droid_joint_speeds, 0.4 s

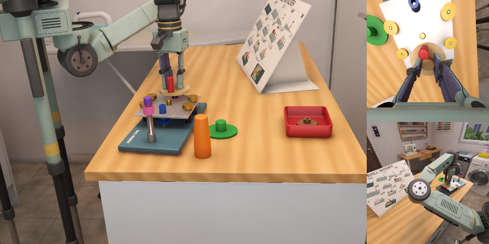R joints -14 111 69 115 62 99 25, 482 -298 100, 0 0 -100, -74 67 0, 26. Torso joints 593. Base. Camera 253 -1428 473, 20 90 -40, 97 -24 -6

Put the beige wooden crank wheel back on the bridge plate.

[0.00, -0.02, 0.02, 0.02, 0.02, -0.02, -0.01, 0.84, 0.000, 0.000, 0.000, 0.000]
